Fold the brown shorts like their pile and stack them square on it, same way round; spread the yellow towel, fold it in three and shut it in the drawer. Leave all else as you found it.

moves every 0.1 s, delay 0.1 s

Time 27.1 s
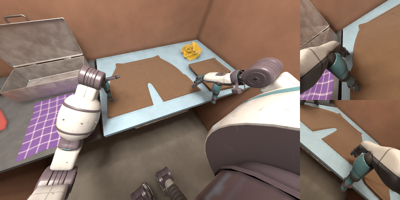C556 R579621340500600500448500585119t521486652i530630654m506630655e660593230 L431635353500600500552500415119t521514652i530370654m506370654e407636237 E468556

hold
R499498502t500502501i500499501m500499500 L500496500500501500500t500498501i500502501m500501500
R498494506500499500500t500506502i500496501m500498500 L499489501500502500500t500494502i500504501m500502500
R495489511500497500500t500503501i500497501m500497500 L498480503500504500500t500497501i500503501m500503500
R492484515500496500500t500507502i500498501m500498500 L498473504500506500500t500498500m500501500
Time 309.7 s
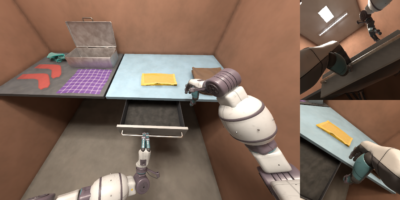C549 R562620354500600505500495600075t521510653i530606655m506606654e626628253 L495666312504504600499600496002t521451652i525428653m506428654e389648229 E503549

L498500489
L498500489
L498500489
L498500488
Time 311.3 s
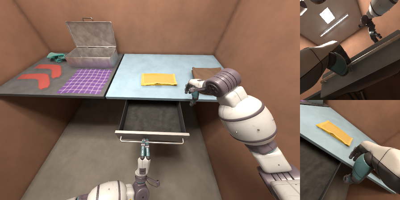C549 R562620354500600505500495600075t521510653i530606655m506606654e626628253 L495666302504504600499600496002t521451652i525428653m506428654e388648224 E503549

hold
L498500495
hold
L500500500
hold
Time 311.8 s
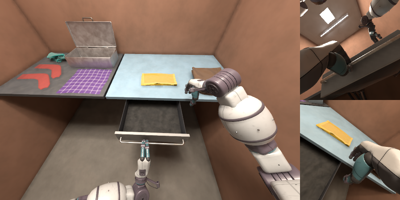C549 R562620354500600505500495600075t521510653i530606655m506606654e626628253 L495666301504504600499600496001t521450652i525429653m506429654e388648223 E503549

hold
hold
L500500499
hold
hold
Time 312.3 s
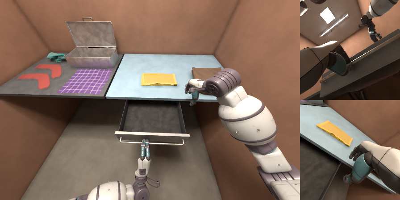C549 R562620354500600505500495600075t521510653i530606655m506606654e626628253 L495667302504504600500600496000t521448651i525430653m506430653e388648224 E503549

hold
Lt504472487i504520492m500508496
Lt502487495i502508497m500504498
Lt500501500i499500500m501500500
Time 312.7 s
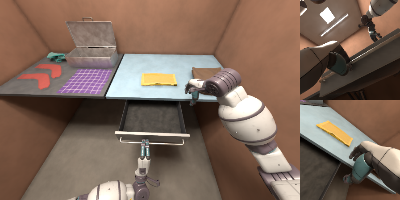C549 R562620354500600505500495600075t521510653i530606655m506606654e626628253 L495667302504504600500600496000t522447651i527431653m506432653e388648224 E503549

Li497499500m500499500
Li499499500m500499500
Lt500500499m500499500
Lt500499499
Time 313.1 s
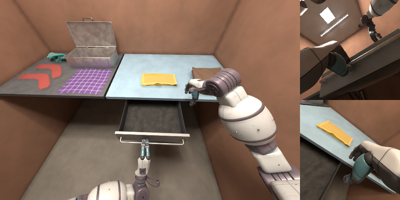C549 R562620354500600505500495600075t521510653i530606655m506606654e626628253 L495667302504504600500600496001t521450651i525428653m506430653e388648224 E503549

Lt500502499i499497499m500497499
Lt500502500i499496499m500496499
Lt500502500m500496499
Li499498500
Lt500509501i502494501m500495501
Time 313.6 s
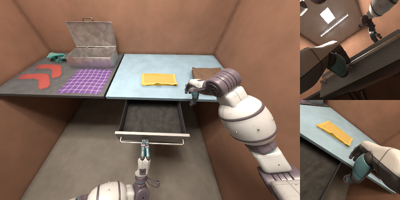C549 R562620354500600505500495600075t521510653i530606655m506606654e626628253 L495667302504504600500600496007t521453651i524425652m506426653e388648224 E503549

Lt500510502i502495502
Li504496502
Lt500505501i504499501m500498501
Lt500505501i503497501m500496501
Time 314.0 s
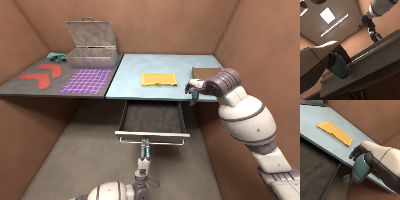C549 R562620354500600505500495600075t521510653i530606655m506606654e626628253 L495667302504504600500600496021t521462653i527420654m506421654e388648224 E503549

hold
Lt500503500
hold
hold
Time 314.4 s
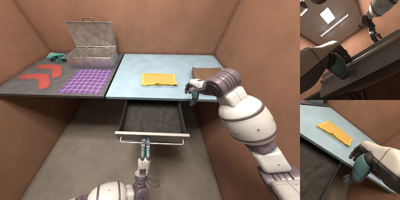C549 R562620354500600505500495600075t521510653i530606655m506606654e626628253 L495667302504504600500600496029t521466653i530417655m506417655e388648224 E503549

Li500501499
L499500493t501502500i500499499m500498500
L498499483499501500500t501501500i500500499m499500500
L497499475t500504500i500496500m500497500
L497497473498501500500t500501500i500498500m500499500
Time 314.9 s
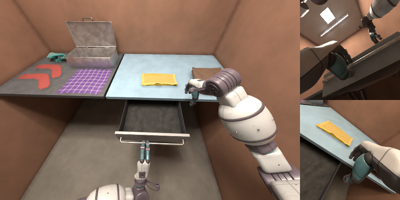C549 R562620354500600505500495600075t521510653i530606655m506606654e626628253 L494666297505505600500600495031t521468653i530417654m506416655e387648222 E503549

L498494479497500500500t500504500i500495500m500496500
L498487490495500500500t500501500i500499500m500499500
L498477498494500500500t500504500i500496500m500496500
L497465501493500500500t500501500i500499500m500499500
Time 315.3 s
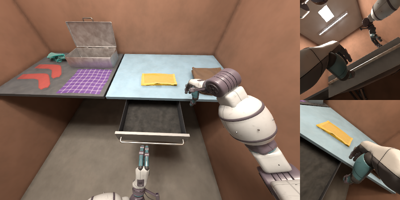C549 R562620354500600505500495600075t521510653i530606655m506606654e626628253 L493663290505510599500599490037t521471653i530413654m506413655e384646217 E503549

L496460502493500500500t500504500i500496500m500496500
L496461503493500500500t500501501i500499501m500499500e483488500
L496466507493501501500t500505501i500496501m500496500e485489504
L496471513492502501500t500501500i501500500m500499500
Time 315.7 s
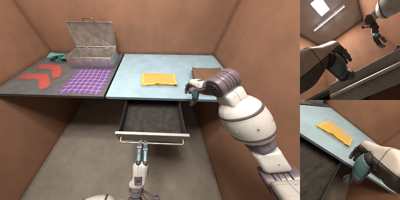C549 R562620354500600505500495600075t521510653i530606655m506606654e626628253 L492648291505521598499598479044t521474653i530409655m506410655e377642216 E503549

L496474519491502500500t500504500i500497500m500496500
L496475525491502500500t500499500i500501500m500501500
L496477531491502501500t500503500i500497500m500498500
L497479535492502501500t501500500i500501500m500501500e493494521
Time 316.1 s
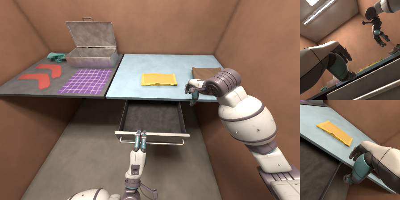C549 R562620354500600505500495600075t521510653i530606655m506606654e626628253 L491637300508534594497594466048t521476654i530408655m506408655e372638218 E503549

L497481536492502501500t500503500i500497500m500496500e495495523
Rt500501500i500499500m500499500 L497483535491502501500t500506500i500494500m500493500e496495523
R500500501500498500500 L497485534490504501500t500507500i500493500m500493500e493491525
R500499502500495500500t500502500 L498486534489506502500e488484530
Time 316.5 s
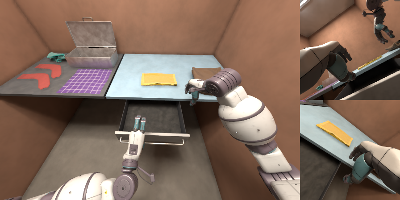C549 R562620354500600505500495600074t521511653i530605655m506605654e626628253 L490630314510547588495589454057t521480654i530404655m506403655e370635227 E503549

R500499503500493500500t500501500i500499500 L497487534488508503500e484479533
R500499505500493500500t500501500 L497487535488509504500i500499500e483476536
R499501506500493501500t500502500i500499500 L497488536488509504500e484474538
R499499508500493501500t500506500i500496500m500498500 L498487537488509503500e485470539
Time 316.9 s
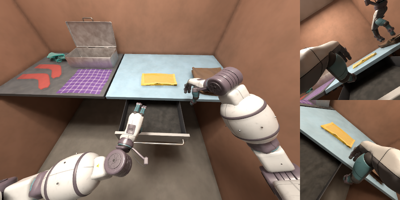C549 R562619356500600505490495599072t521512653i530604655m506605654e628627253 L489625328517561577484579441063t521484654i530400655m506400655e364628240 E503549

R498499509500493500500t500502500i500498500 L498489537488509503500e486468539
R498499510500493500500t500504500i500497500 L498491537488509504500e487466538
R498500511500493500500t500499500i500499500 L498492537488509504500e489466537
R499498512501493501500t500500501 L499492538488509503500e491465536
